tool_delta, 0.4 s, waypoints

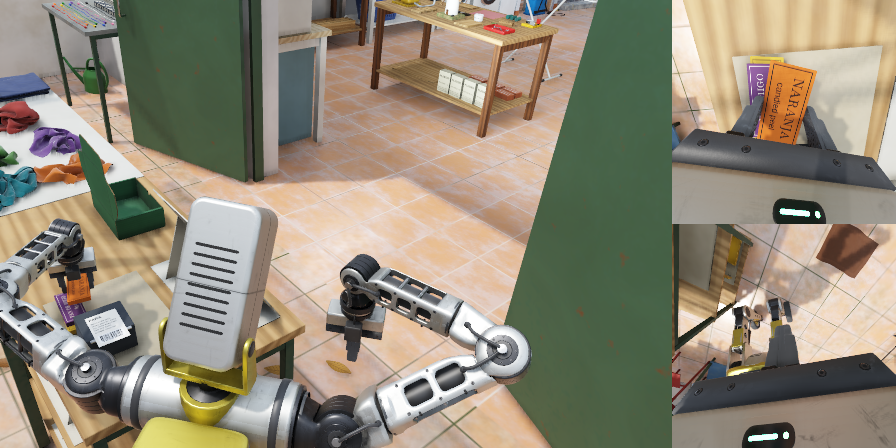R 82 870 846, 0 100 0, 98 0 -18, 0. L -636 1020 1200, -11 97 21, 92 2 38, 56. Base. Camera 1114, 3 55 84, 100 -6 0

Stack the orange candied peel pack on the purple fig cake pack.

R500500500 L491474495504500478493 B500500500
